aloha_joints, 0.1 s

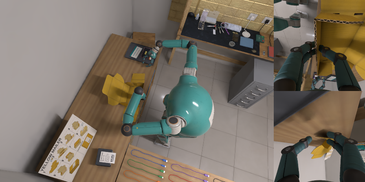R joints 4 90 11 103 128 -55 -155, 459 -370 72, 33 63 -70, -89 45 -1, 40, tips 0 -29 145, 12 28 147, -12 28 147. L joints 97 50 -61 122 90 -83 -81, 382 9 88, -4 -26 -96, 99 11 -8, 0, tips 0 4 144, 12 -9 146, -12 -9 146. Torso joints 403. Base. Camera 244 689 1510, 12 -45 -88, -94 -33 4
[1.697, 0.867, -1.067, 2.124, 1.572, -1.446, -1.409, 0.00, 0.000, 0.004, 0.144, 0.012, -0.009, 0.146, -0.012, -0.009, 0.146, 0.077, 1.573, 0.189, 1.804, 2.229, -0.953, -2.697, 0.31, 0.000, -0.029, 0.145, 0.012, 0.028, 0.147, -0.012, 0.028, 0.147, 0.403, 0.000, 0.000, 0.000]

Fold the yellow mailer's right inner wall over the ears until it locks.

[1.662, 0.913, -1.090, 2.229, 1.482, -1.430, -1.431, 0.00, 0.000, -0.024, 0.126, 0.012, 0.015, 0.133, -0.012, 0.015, 0.133, 0.077, 1.574, 0.189, 1.805, 2.228, -0.952, -2.696, 0.32, 0.000, -0.029, 0.145, 0.012, 0.028, 0.147, -0.012, 0.028, 0.147, 0.403, 0.000, 0.000, 0.000]
